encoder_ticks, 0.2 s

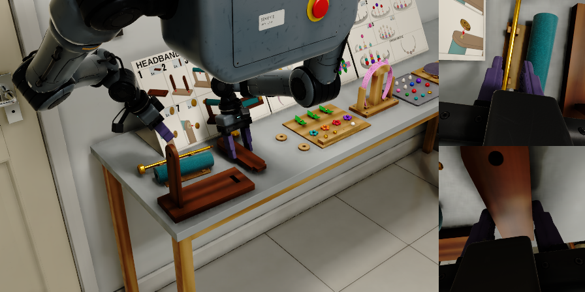R joints 5 0 4 70 -41 -93 34, 366 -222 30, -30 -2 -95, 6 -100 0, 51. L joints 45 16 -73 65 -56 -12 23, 455 -28 117, -5 -50 -86, -99 10 0, 26. Torso joints 618. Base. Camera -713 546 909, 70 -45 -55, -56 -83 -3
2109,2050,2089,2843,1584,986,2437,51,2558,2229,1220,2793,1415,1913,2314,26,618,0,0,2048

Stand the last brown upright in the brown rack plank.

2049,2029,2115,2974,1537,972,2413,42,2558,2229,1220,2793,1416,1913,2315,26,618,0,0,2048
